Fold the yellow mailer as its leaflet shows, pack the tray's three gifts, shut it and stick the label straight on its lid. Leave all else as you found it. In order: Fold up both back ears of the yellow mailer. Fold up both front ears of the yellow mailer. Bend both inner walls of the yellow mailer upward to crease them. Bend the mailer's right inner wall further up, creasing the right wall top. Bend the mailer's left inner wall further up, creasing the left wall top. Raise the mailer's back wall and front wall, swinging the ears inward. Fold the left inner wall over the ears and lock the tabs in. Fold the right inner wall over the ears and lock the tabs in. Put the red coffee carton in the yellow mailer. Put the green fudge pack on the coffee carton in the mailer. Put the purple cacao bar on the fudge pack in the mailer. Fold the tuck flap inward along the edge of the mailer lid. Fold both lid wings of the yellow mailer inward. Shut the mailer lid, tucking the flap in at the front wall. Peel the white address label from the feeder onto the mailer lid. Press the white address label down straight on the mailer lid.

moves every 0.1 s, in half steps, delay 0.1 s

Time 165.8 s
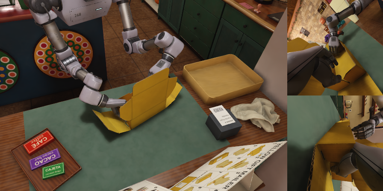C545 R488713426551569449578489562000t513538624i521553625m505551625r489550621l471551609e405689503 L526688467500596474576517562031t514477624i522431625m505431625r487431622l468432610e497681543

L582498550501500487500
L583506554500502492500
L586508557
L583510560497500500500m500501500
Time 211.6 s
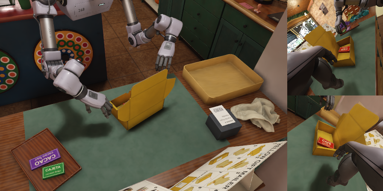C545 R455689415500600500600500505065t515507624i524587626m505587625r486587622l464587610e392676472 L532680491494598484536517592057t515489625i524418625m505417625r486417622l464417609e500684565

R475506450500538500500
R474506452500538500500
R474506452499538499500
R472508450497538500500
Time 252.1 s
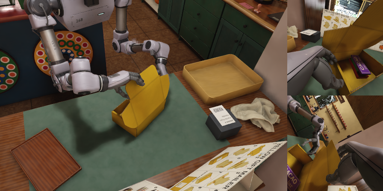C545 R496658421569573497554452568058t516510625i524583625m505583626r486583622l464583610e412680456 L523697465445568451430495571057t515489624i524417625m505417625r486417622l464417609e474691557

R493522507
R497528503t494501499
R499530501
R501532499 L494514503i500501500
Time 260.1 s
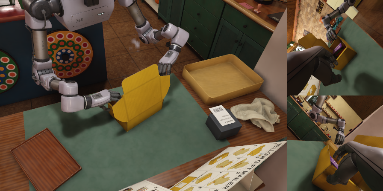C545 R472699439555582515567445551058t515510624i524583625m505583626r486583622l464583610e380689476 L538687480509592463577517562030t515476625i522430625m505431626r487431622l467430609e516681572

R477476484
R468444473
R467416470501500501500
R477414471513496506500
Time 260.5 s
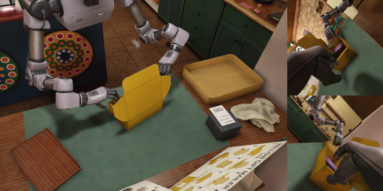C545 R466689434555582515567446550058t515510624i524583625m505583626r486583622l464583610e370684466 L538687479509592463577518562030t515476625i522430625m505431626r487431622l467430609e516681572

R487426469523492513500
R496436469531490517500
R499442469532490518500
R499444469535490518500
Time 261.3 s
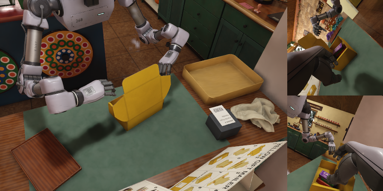C545 R463664424530577556575444536058t515510624i524583625m505583626r486583622l464583610e380672439 L538687479509592463577518562030t515476625i522430625m505431626r487431622l467430609e516681572

hold
hold
R500502503500500500500
R500494497 L496500496
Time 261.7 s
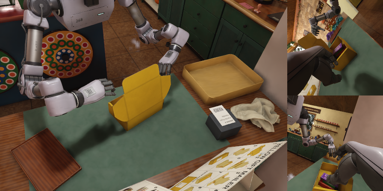C545 R463662423528576558575445535058t515510624i524583625m505583626r486583622l464583610e382671438 L538687480509592463577518562030t515476625i522430625m505431626r487431622l467430609e516681571

R496460483497502492500 L471504476498498496500
R496432469495504485500 L443510453495498490500
R503444464505512488500 L422514437494498489500
R519482474520522499500 L425516440497498489500
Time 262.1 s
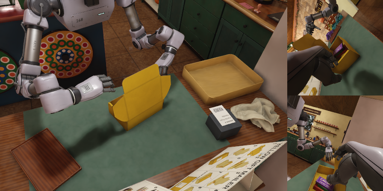C545 R463652418536574557573440533058t515510624i524583625m505583626r486583622l464583610e379666433 L529689471514591460577516562030t515476625i522430625m505431626r487431622l467430609e498688556

R530504484527526503500 L450526454499498489500
R533506484530526503500 L473538467502500489500
R533504481530528503500 L493548478502500491500
R530504484527526503500 L504550487503500494500
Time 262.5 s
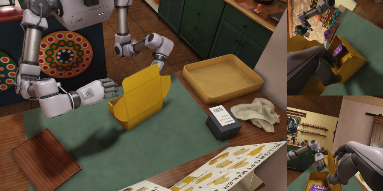C545 R470652414545563563578438506058t515510624i524583625m505583626r486583622l464583610e380669436 L522696463520589460577510563030t515476625i522430625m505431626r487431622l467430609e477688541

R528506496519516503500 L508554491
R530506509507506504500 L508554491
R544504523493498505500 L509554490498500496500
R554506536487492505500 L507550493495500493500
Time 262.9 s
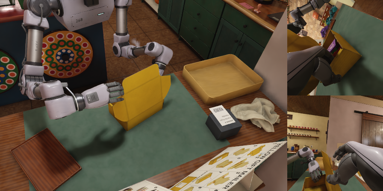C545 R477653416548560564580440497058t515510624i524583625m505583626r486583622l464583610e386672439 L524707461522589461578508563030t515476625i522430625m505431626r487431622l467430609e476689543

R557508541485488505500 L504534498
R553508540482488505500 L501512501
R550508537479488505500
R545506533480488504500
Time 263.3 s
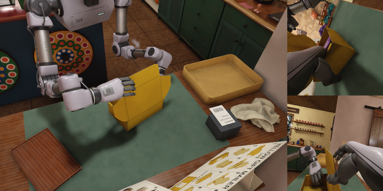C545 R488655424540569560582443511058t515510624i524583625m505583626r486583622l464583610e404675445 L524712461524588459578508563030t515476625i522430625m505431626r487431622l467430609e476689544

R526504521
hold
hold
R499500499
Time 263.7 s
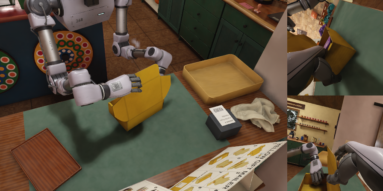C545 R491656426537572558582445516058t515510624i524583625m505583626r486583622l464583610e410676447 L524712461524588459578508563030t515476625i522430625m505431626r487431622l467430609e476689544

hold
hold
R501500499
R503500500
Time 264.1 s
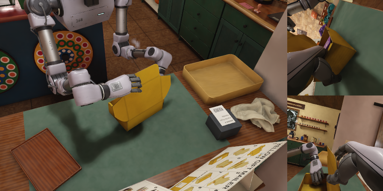C545 R491656426537572558582445516058t515510624i524583625m505583626r486583622l464583610e410676447 L524712461524588459578508563030t515476625i522430625m505431626r487431622l467430609e476689544

R503500500
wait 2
Lt500497500i500502500m500502500r500502500l500502500
Lt500494500i500505500m500505500r500506500l501505500
Lt500494500m500505500
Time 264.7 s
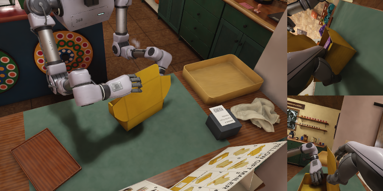C545 R492656426538572558582445516058t515510624i524583625m505583626r486583622l464583610e411675447 L524712461524588459578508563027t515474625i522432625m505432626r487432622l467431609e476689544

Lt500495500i500505500m500506500r501506500l501505500
Lt500495500i500505500m500506500r501506500l501505500
Lt500495500i500505500m500506500r501506500l501505500
Lt500495500i500505500m500506500r500501499l501505500
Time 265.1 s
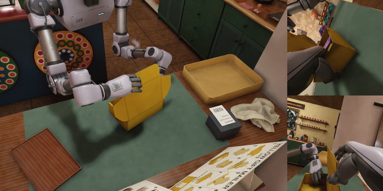C545 R492656426538572558582445516058t515510624i524583625m505583626r486583622l464583610e411675447 L524712461524588459578508562013t515467625i522438625m505439626r488439622l469438609e476689544

Lt500495500i500505500m500506500l501505500
Lt500500499i499505500m500501500l501505500
Li499506500m500500499l500500499
Li499506500l500499500
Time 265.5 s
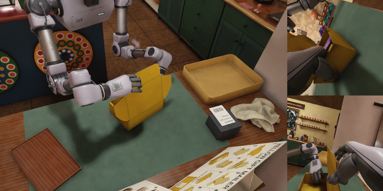C545 R492656426538572558582445516058t515510624i524583625m505583626r486583622l464583610e411675447 L524712461524588459578508562008t515466625i521444626m505443626r488440621l470443610e476689544

Lt502483495i500506497m500506498l500501500
Lt504469488i499512493m500509496r500502499l500501500
Lt506460480i499518490m500511495r500504499l500503499
Lt505463481i498520490
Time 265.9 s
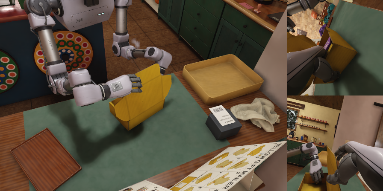C545 R492656426538572558582445516058t515510624i524583625m505583626r486583622l464583610e411675447 L524712461524588459578508562004t515463624i521444625m505444625r488441621l470442609e476689544

Lt505465482m500512494
Lr500502499
hold
L501502499497498500500
L500508497491498492500
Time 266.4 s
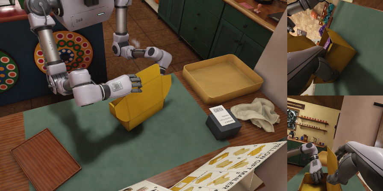C545 R492656426538572558582445516058t515510624i524583625m505583626r486583622l464583610e411675447 L524712461524588459578508563003t514462624i521445625m505444625r488442620l470442609e476689544

L498516496487498485500
L497518497490498488500
hold
L499514501
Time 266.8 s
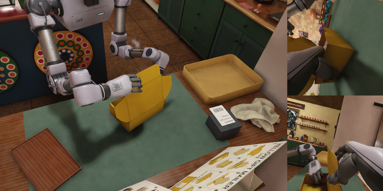C545 R492656426538572558582445516058t515510624i524583625m505583626r486583622l464583610e411675447 L525712460531583453577507563003t513462624i521445625m505444625r488442620l470442609e471689546

hold
R500500500497498500500
R503498500484494499500
R506496503471490496500
R507496504464488495500 Lt507465483m500513494l500502499
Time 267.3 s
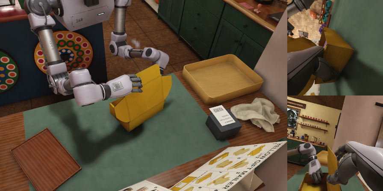C545 R492656426536576554581446522058t515510624i524583625m505583626r486583622l464583610e414675447 L525712460531583453577506563003t513462624i521445625m505444625r488442620l470442609e471689546

R507496504464488495500
R504498504466490490500
R499500507467494486500 Lt507465482l499501500
R493502510468498482500
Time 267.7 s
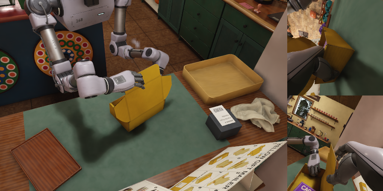C545 R494656426539585536575449541058t516510624i524583625m505583626r486583622l464583610e418674449 L525712460531583453577506563003t514462624i521445625m505444625r488442620l470442609e471689546

R492504512471498479500t499501500
R489506512469498477500
R489506512469498477500 Lt508466482m500513493l500502500
R491508510469498477500t497502500i500499501
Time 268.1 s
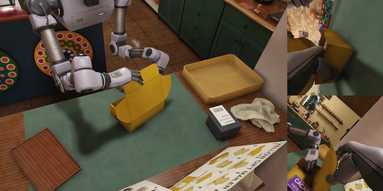C545 R493657427552584517567448553059t517509625i524583625m505583626r486583622l464583610e415679455 L525712459531583453577507563003t514462624i521445625m505444625r488442620l470441609e471689546

R492508509469496477500t496503500
R493510507468494476500 Ll500503499
R496510504466494477500t497504500i500497500m500499500
R497510503468496479500t498510499i500494499m500497499
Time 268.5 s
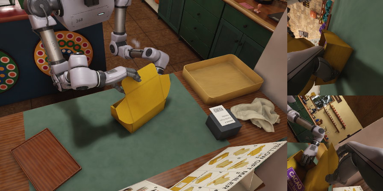C545 R492658428566575502556449565058t518510625i524584626m505583626r486583622l464583610e409683460 L525712459531583453577507563003t515462624i521444625m505444625r488443620l470443609e471689546

R499510501468496479500t498517498i499490499m500495499 Lt506466483m500513493l499500500
R499514501467496480500t497518497i499489499
R499512501468498482500t496512499i499492500m500499500
R499508501477498487500t495506499i500494500m500502500
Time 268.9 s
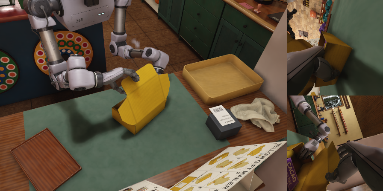C545 R492659428577563488548456576050t520516624i524583625m505578625r486583622l464583610e406685465 L525712459532583453577506564003t515462624i521444626m505445625r488444620l470444609e471689546

Rt495503499i500496500
Rt495501499i500497500m500502500
Rt495500500m500502500
R500502500494498500500t495499500i500498500
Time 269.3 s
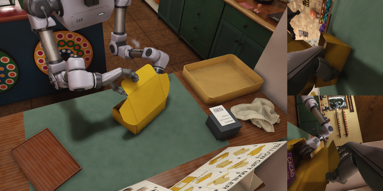C545 R492660428580559485545458579052t520515624i524583625m505581625r486583622l464583610e404686466 L525712459532583453577506564003t515462624i521444626m505445625r488444620l470444609e471689546

R500508500491490492500t495499500i500499500
R500514500489480482500 Lt505467483
R501516499486474477500t494499500
R501516499485476475500
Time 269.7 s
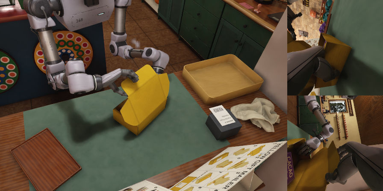C545 R493661428585551490534458584054t521512624i524581625m505582625r486583622l464583610e399685462 L525712459532583454577506564003t516462624i521443626m505445625r488444620l470444609e471689546

R500516503480484474500
R496516504476492473500
R496518504473496470500i500501500
R497518503473498470500
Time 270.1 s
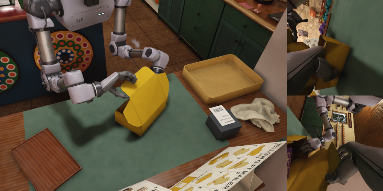C545 R493663428595530491519467592054t520512624i524581625m505582625r486583622l464583610e394686463 L525712459532583454576506564003t516462624i521443626m505446625r488444620l470444609e471689545

R499518501473498473500
R501518501475498474500
R504520498 Lt503467484i498522490
R506522497t496499500
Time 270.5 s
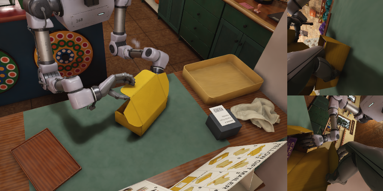C545 R493665428599512489514477596054t519512624i524581625m505582625r486583622l464583610e391686465 L525712459532583454576506564003t516462624i521444626m505446625r488444620l470444609e471689545

R507522495499500504500
R510522495502500507500t498502500i500498500m500497500r501491500l502491500
R513520495505500507500
R512518492505500507500
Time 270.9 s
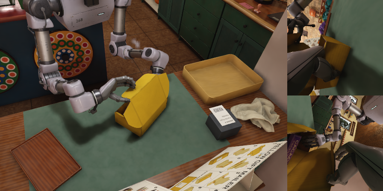C545 R494669427598514489514477596054t515511624i524580625m505580625r486578622l466577610e393686465 L525712459533583455576505565003t516463624i521444626m505446625r488444620l470444609e470689545

R508514494
hold
R501506501
hold
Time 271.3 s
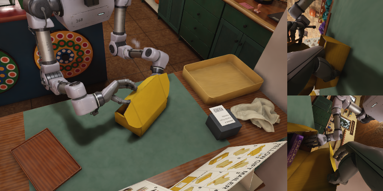C545 R496670426598516490514475596051t515513624i524580625m505579625r487574622l466574610e394686464 L525712460533583455576505565003t516463624i521444626m505446625r488444620l470444609e470689545

hold
R491492498508504515500
R483480492517506526500
R477472487521508530500t500498500i500501500m500503500r500503500l499503500
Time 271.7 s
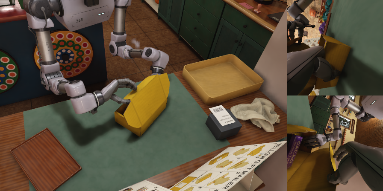C545 R494669425596525489518471594052t515514624i524582625m505579625r487574622l466574610e394686463 L525712459532583454576506564003t515462624i521444626m505445625r488444620l470444609e471689545

R472470483523508532500r499508500l498508500
R468470482523506532500t500497500m500503500r499509500
R465468479526506531500l499505500 Lt503468484i498523489m500513493
R463466475524506530500t500499500i500499501m500501501r500502500 L496514504500508500500
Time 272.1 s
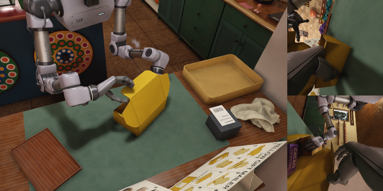C545 R488663421588547491530461587057t515511624i524583625m505582625r486583622l465582610e390683455 L525712459532583454577506564003t515462624i521443626m505445625r488444620l470444609e471689546

R462464468523504529500 L497512506500512500500
R464470459522504526500 L499510504500512500500
R465476452521506525500i500499500 L499508504500512500500
R468480449521506525500 L500508503500512500500
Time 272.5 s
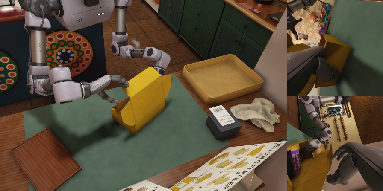C545 R480657413577564497541455579057t515511624i524583626m505583626r486583622l464583610e385675443 L525712460528583451581507558003t515462624i521443626m505445625r488444620l470444609e474690547

R470482453521504522500 L502506504500512500500
R482488470513502512500 L500506503501508499500
hold
L499506504500502500500
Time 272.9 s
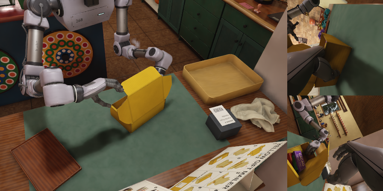C545 R476655407570571502547452574057t515511624i524582626m505583626r486583622l464583610e384670436 L525712460526583450584507554003t515462624i521443626m505445625r488444620l470444609e477690547

R499502501
L500506503t503469485m500514492
Rt500499500i500502499m500502499r500502500l500502500 Lt502476490i499518492m500511494
Rt500495500i501505499m500505499r500505500l499505500 Lt500491497i500506498m500504498
Rt500492500i501508500m500508500r499508500 Lt500501500i500499500m500499500
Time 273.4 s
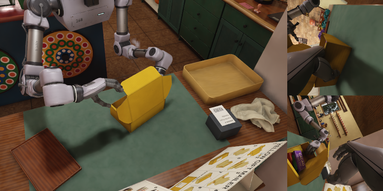C545 R476655407570571502547452574061t515509624i524585625m505585625r486585622l464586610e383670436 L525712460525583450584507553004t515462624i521443626m505444626r488444620l470444609e477690547

Rt500490500i501510500m500510500r499510500l499506498 Lr500499500l500499500
Rt500491500i501509500m500509500r499509500l498507497 Lm500499500r500498500l500498500
Rt500494500 Lt500501500i500499500r500498500
Lt500503500i500497500m500497500r500496500l499497500
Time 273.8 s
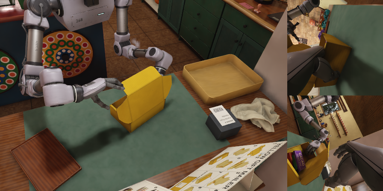C545 R476655407570571502547452574083t515498624i525596625m505596625r485596622l463591608e384670436 L525712460525583450584507553008t515464624i521441626m505442626r488442620l470442609e478690547

Lt500507500i501493499m500494499r499493501l499493500
Lt500509500i501492499m500491499r499489501l498491501
Lt500510500i501491500m500490500r499488501l498490501
Lt500510500i501491500m500489500r499487501l498489500
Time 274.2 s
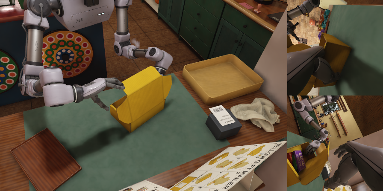C545 R476655407570571502547452574085t515497624i525596625m505597625r485597622l463591608e384670436 L525712460525583450584507553023t515472624i522434625m505435625r487432621l468434609e478690547

Lt500511500i501490500m500489500r499488501l498488500
Lt500511500i501490500m500489500r499488500l498491500
Lt500511500i501490500m500490500r499489500l498489500
Lt500511500i501490500m500490500r499489500l498490500
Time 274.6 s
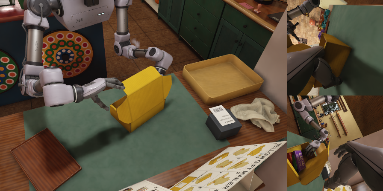C545 R476655407570571502547452574085t515497624i525596625m505597625r485597622l463591608e384670436 L525712460525583450584507553053t515487624i524419625m505419625r486415621l465418610e478690547

Lt500511500i501489500m500490500r499489500l498490499
Lt500511500i501489500m500489500r499489500l498492498
Lt500509500i501491500m500491500r499492500l499493497
Ll499496498
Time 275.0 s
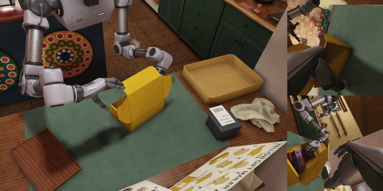C545 R476655407570571502547452574085t515497624i525596625m505597625r485597622l463591608e384670436 L525712460525583450584507553077t515499624i525407626m505407625r485402622l462407608e478690547

Lr500499500
Lr500502500l500501500
Lr500503500l500502501
Lr500503500
hold
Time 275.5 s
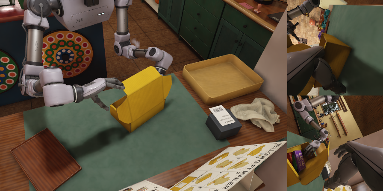C545 R476655407570571502547452574085t515497624i525596625m505597625r485597622l463591608e384670436 L525712460525583450584507553085t515503624i525403626m505404625r485403622l462405607e478690547

Ll500499500
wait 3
L499500501
L495484506
L489462512
L484440518
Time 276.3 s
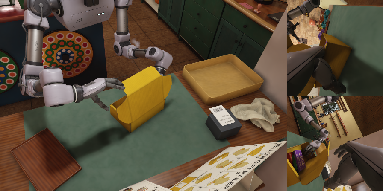C545 R476655407570571502547452574085t515497624i525596625m505597625r485597622l463591608e384670436 L524710461525583450584507553085t515503624i525403626m505404625r485403622l462405607e477690547

L480426522
L476420527501500501500
L480416531502500507500
L497436533505500518500
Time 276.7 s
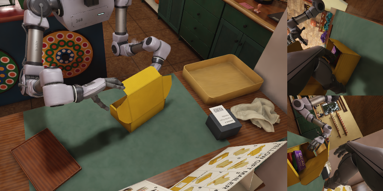C545 R476655407570571502547452574085t515497624i525596625m505597625r485597622l463591608e384670436 L519694466525583450584507553085t515503624i525403626m505404625r485403622l462405607e475689545

L516462533508500529500
L527474536510500536500
R501502499503500503500 L527478536510498539500
R502502491515500508500 L526476537510498539500
